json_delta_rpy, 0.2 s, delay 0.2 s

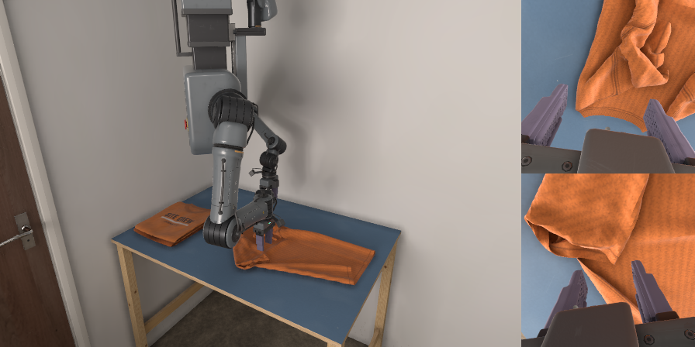R 177 -35 89, 0 0 -100, 71 70 0, 54. L 263 233 152, 0 0 -100, -71 -70 0, 91. Base. Camera -95 -1247 892, 20 91 -37, 98 -22 -1

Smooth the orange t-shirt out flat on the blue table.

{}
